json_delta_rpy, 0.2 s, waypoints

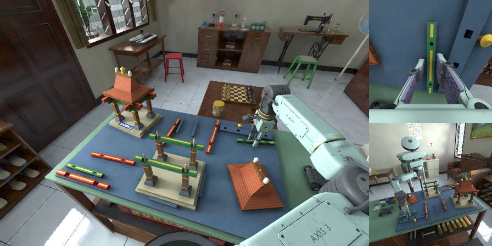R 704 -358 31, 0 0 -100, 99 -15 0, 26. Base. Camera 240 -5 567, 75 -4 -66, -6 -100 0

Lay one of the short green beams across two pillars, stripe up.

{"arm": {"position": {"x": 0.0, "y": 0.1, "z": 0.8}, "grip": 0.00}, "base": {"forward": 0.0, "left": 0.1, "turn_left": 0.0}}
